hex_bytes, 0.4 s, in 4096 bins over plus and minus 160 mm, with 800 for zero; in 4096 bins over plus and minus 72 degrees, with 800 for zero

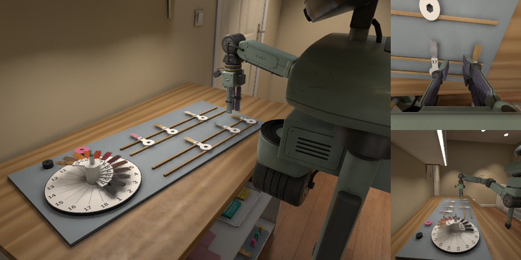R 160 437 1073, 6 100 -5, 60 0 80, 30. Base. Camera 518, 1 45 89, 100 -3 0

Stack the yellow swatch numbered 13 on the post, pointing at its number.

78EA5B88B8097FE858BF4800800800
